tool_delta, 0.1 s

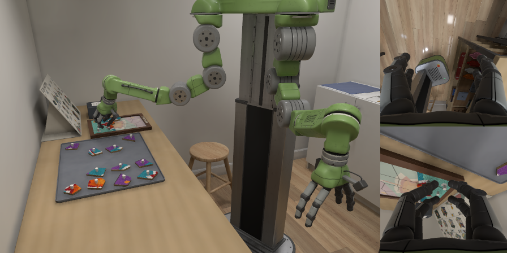R -444 520 1391, -36 86 35, -69 1 -73, 17, tips 18 -17 147, 18 17 147, -18 17 147, -18 -17 146. L 355 504 654, 0 100 0, -91 0 -41, 126, tips 18 74 147, 18 -74 147, -18 -74 147, -18 74 147. Base. Camera 601, 0 37 93, 100 1 0

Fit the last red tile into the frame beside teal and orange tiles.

R540550478485500476501t500500500i500499500m500500500r500500500 L500500500500500500500 B500500500
